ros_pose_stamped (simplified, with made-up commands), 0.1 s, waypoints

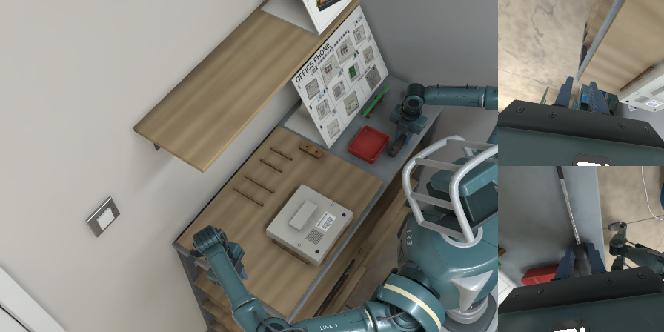R 353 -442 20, 1 6 -100, -100 1 -1, 26. L 462 336 148, -33 -6 -94, 16 -99 0, 30. Base. Camera -26 770 1639, 38 -42 -82, -81 -59 -8
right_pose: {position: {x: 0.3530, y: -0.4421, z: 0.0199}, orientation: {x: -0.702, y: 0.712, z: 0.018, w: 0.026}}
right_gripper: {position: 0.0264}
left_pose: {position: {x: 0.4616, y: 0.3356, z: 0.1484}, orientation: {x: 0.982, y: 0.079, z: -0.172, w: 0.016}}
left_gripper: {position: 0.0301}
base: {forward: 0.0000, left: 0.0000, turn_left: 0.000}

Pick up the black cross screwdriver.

right_pose: {position: {x: 0.3547, y: -0.4290, z: 0.0572}, orientation: {x: -0.702, y: 0.712, z: 0.017, w: 0.026}}
right_gripper: {position: 0.0014}
left_pose: {position: {x: 0.4617, y: 0.3350, z: 0.1481}, orientation: {x: 0.982, y: 0.079, z: -0.169, w: 0.016}}
base: {forward: -0.0003, left: -0.0001, turn_left: 0.001}
